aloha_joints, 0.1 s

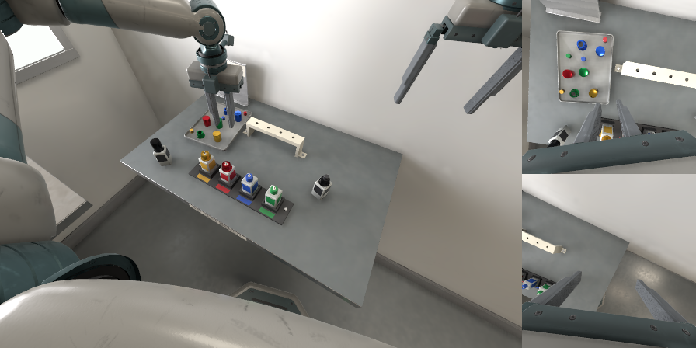R joints 120 42 -103 101 -68 93 -124, 584 -242 268, 0 0 -100, 0 -100 0, 128. L joints 114 43 -118 107 104 -74 60, 584 250 111, -1 0 -100, 3 -100 0, 36. Torso joints 671. Base. Camera 126 18 536, 56 14 -81, 25 -97 0
[1.984, 0.751, -2.065, 1.871, 1.810, -1.294, 1.047, 0.28, 2.091, 0.738, -1.803, 1.756, -1.179, 1.626, -2.157, 1.00, 0.671, 0.000, 0.000, 0.000]

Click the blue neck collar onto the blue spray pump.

[1.917, 0.702, -2.060, 1.630, 1.820, -1.300, 0.865, 0.28, 2.091, 0.738, -1.803, 1.755, -1.178, 1.626, -2.157, 1.00, 0.671, 0.000, 0.000, 0.000]
